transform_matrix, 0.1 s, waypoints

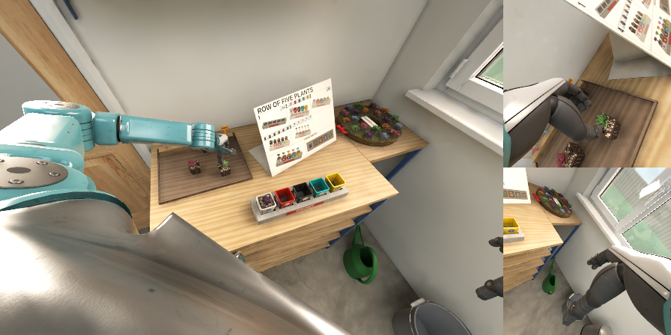R 370 -291 293, 0 0 -100, 95 -31 0, 96, tips 15 -12 123, 21 106 124, 4 106 125. L 442 394 112, 0 0 -100, -90 -43 0, 44, tips 15 -17 124, 22 -76 125, 4 -77 125. Base. Head 32 52. Camera 91 40 654, 53 33 -78, 53 -85 0
right matrix: 0.309 0.951 0.002 0.370 0.951 -0.309 -0.001 -0.291 0.000 0.002 -1.000 0.293; gripper: 0.096; thumb: 0.015 -0.012 0.123; index: 0.021 0.106 0.124; middle: 0.004 0.106 0.125
left matrix: 0.429 -0.903 -0.005 0.442 -0.903 -0.429 0.003 0.394 -0.005 0.003 -1.000 0.112; gripper: 0.044; thumb: 0.015 -0.017 0.124; index: 0.022 -0.076 0.125; middle: 0.004 -0.077 0.125
base: 0.000 0.000 0.000
head: 0.560 0.902

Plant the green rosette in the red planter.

right matrix: 0.303 0.953 0.001 0.370 0.953 -0.303 -0.003 -0.291 -0.002 0.001 -1.000 0.293
left matrix: 0.438 -0.899 0.005 0.442 -0.899 -0.438 0.003 0.394 -0.001 -0.005 -1.000 0.109; thumb: 0.015 -0.018 0.124
base: 0.000 0.000 -0.001
head: 0.546 0.901
